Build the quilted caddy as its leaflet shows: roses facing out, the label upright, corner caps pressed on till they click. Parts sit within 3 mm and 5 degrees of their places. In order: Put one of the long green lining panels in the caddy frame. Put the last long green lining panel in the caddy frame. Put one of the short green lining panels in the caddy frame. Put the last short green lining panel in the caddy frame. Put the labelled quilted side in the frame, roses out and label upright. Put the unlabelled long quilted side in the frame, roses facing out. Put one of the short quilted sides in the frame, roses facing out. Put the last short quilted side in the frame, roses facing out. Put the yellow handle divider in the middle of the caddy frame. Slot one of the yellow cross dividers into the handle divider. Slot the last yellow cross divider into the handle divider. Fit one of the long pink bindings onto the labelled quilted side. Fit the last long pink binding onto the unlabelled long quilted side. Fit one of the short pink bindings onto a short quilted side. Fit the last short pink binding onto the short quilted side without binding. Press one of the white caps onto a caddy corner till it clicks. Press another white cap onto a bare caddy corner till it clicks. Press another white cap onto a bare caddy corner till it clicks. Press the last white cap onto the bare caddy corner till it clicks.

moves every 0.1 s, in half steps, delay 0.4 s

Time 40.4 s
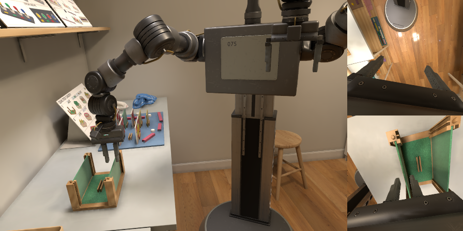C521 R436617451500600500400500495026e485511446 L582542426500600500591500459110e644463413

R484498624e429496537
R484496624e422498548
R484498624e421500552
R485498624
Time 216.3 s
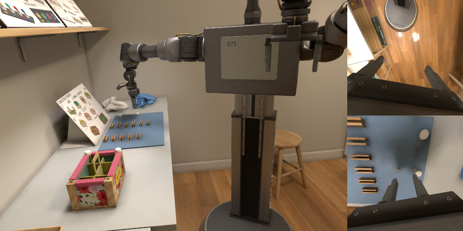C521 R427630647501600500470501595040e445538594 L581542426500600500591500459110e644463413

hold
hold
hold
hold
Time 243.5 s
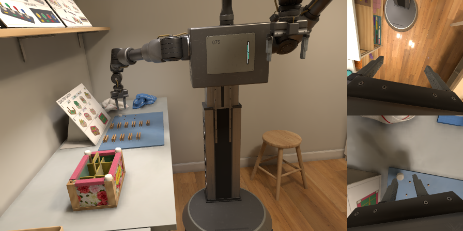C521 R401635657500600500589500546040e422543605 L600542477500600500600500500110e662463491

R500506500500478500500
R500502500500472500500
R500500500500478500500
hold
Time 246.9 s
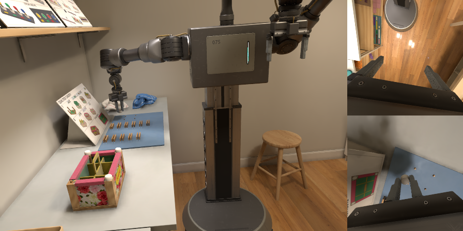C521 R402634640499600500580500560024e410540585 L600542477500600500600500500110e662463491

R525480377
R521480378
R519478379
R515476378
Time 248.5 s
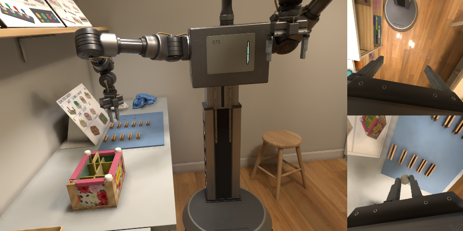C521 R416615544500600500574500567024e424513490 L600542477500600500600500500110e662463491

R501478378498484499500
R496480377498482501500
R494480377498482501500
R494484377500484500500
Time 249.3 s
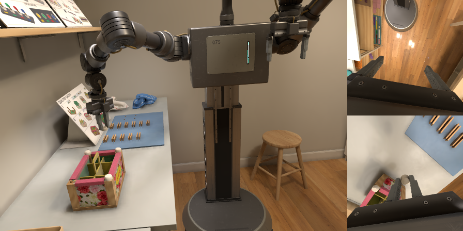C521 R416606497500600500558500582024e459505465 L600542477500600500600500500110e662463491

R484494378498488501500
R482494377498488501500
R482494379498490501500
R483496380498492501500
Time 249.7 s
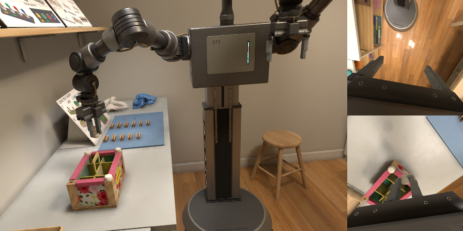C521 R414604473500600501549500587024e467504462 L600542477500600500600500500110e662463491

R483496380498492501500
R482500387
R484504401500496500500
R488510425
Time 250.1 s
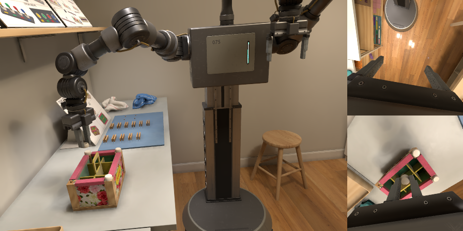C521 R410603450500600500542500591024e464506463 L600542477500600500600500500110e662463491

R490514449
R495514474
hold
R500502500
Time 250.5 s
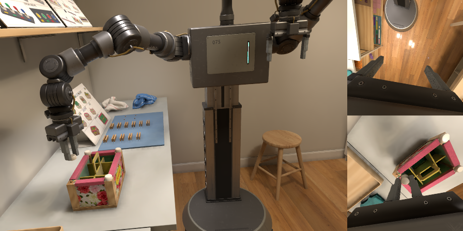C521 R408603428500600501539499592024e454512466 L600542477500600500600500500110e662463491

hold
hold
hold
hold
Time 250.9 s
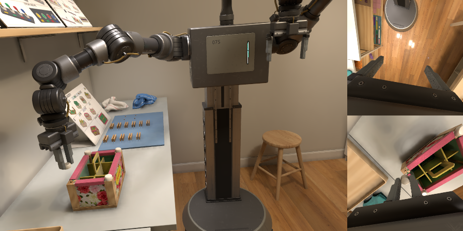C521 R407605423500600500539500592024e451516467 L600542477500600500600500500110e662463491

R500524500498500501500
R502548499
R502562501
R500554500
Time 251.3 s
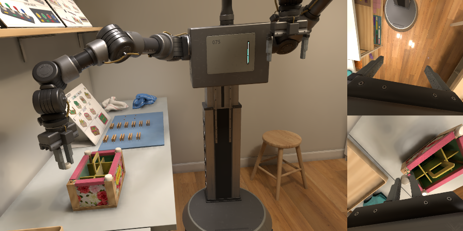C521 R407605423500600500539500592024e451516467 L600542477500600500600500500110e662463491

R500542500
R501528502
R502518499e499524502
R502514499e499522498
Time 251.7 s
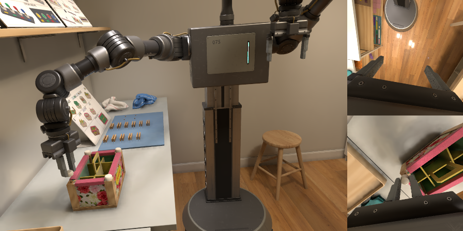C521 R407615423500600500539500592024e450522466 L600542477500600500600500500110e662463491

R500516500e496522501
R500516500
R500516500
hold
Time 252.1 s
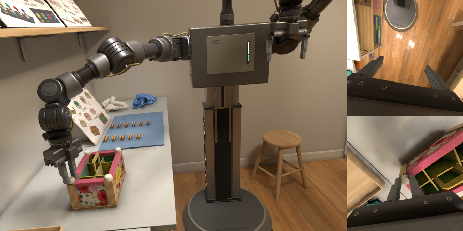C521 R407619423500600500539501592024e450527466 L600542477500600500600500500110e662463491

R500516500499500498500
hold
hold
R500506500
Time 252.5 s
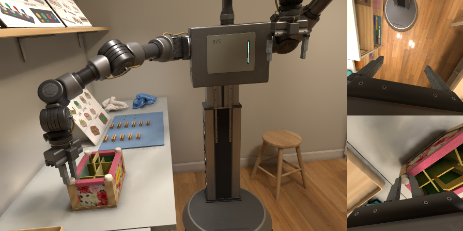C521 R407619424499600499539501592024e449528466 L600542477500600500600500500110e662463491

R500496500
R500494500
hold
hold
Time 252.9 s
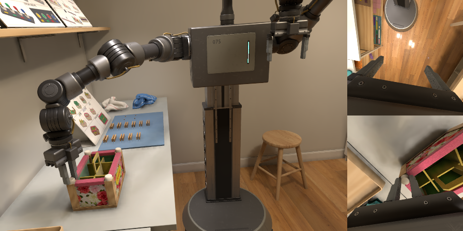C521 R407619424500600499539501592024e449528466 L600542477500600500600500500110e662463491

hold
hold
R500494500500500500526
hold
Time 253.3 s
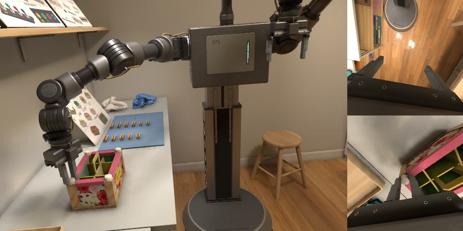C521 R407619424500600499539501592024e450527466 L600542477500600500600500500110e662463491

hold
hold
hold
R500502500
R501492502
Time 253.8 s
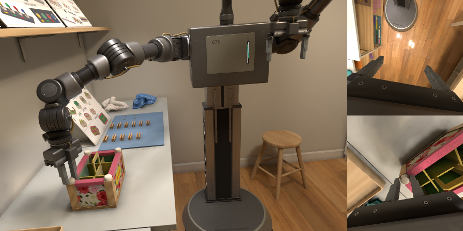C521 R407619423500600499539501592042e450527466 L600542477500600500600500500110e662463491

R501474504
R507458519500502500500
R512452546502506499500
R519456578502510499500
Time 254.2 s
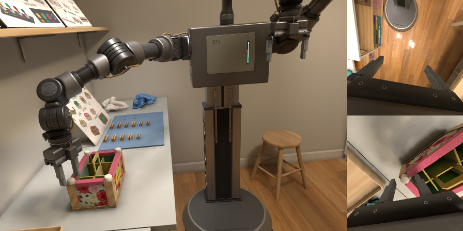C521 R407619423500600499539501592050e450526466 L600542477500600500600500500110e662463491

R522466600500514500500
R526474613500518500500
R527480617500520500500
R526480619502520499500
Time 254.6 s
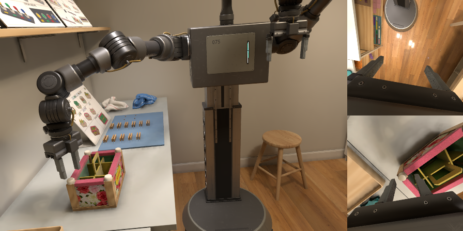C521 R408611429500600499541501591050e457516463 L600542477500600500600500500110e662463491

R525482617502518499500
R528482619502518499500
R528484619502520499500
R528482619502520499500
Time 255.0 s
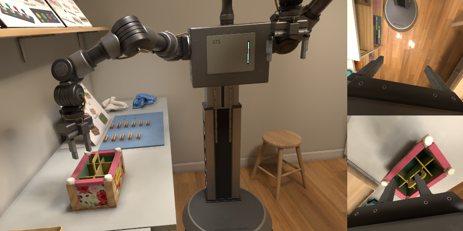C521 R413606450500600498552502586050e468508460 L600542477500600500600500500110e662463491

R525482617502520499500
R525482617502518499500
R527484617502518499500
R525490609501516498500e455480524
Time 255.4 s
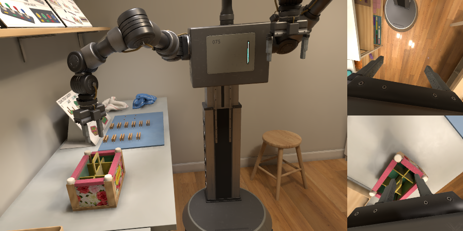C521 R418603470499600498561502579050e471504461 L600542477500600500600500500110e662463491

R522500598501512498500
R515512573
R509522543502502499500
R505522519
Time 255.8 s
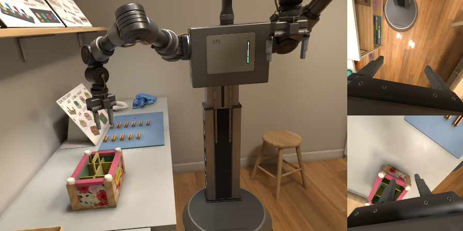C521 R423599495499600498571502570050e465500464 L600542477500600500600500500110e662463491

hold
hold
hold
hold
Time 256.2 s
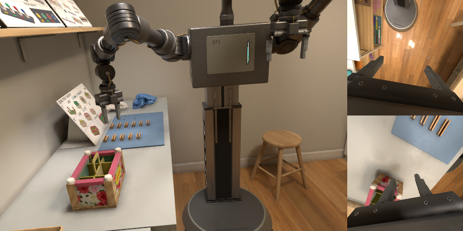C521 R426601508500600499574501567050e458502467 L600541477500600500600500500110e662463491

hold
hold
hold
R500500500
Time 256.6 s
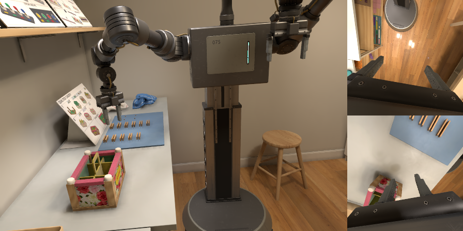C521 R426602508500600499574501567050e458502467 L600542477500600500600500500110e662463491

hold
hold
hold
hold
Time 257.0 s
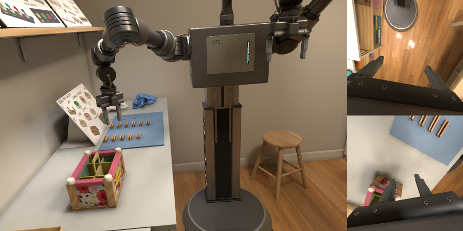C521 R426602508500600499574501567050e458502467 L600542477500600500600500500110e662463491

hold
hold
hold
hold
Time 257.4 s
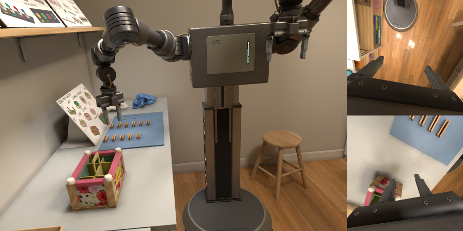C521 R426602508500600499574501567050e458502467 L600542477500600500600500500110e662463491

hold
hold
hold
hold
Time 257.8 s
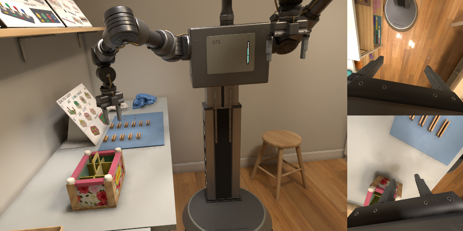C521 R426602508500600499574501567050e458502467 L600542477500600500600500500110e662463491

done
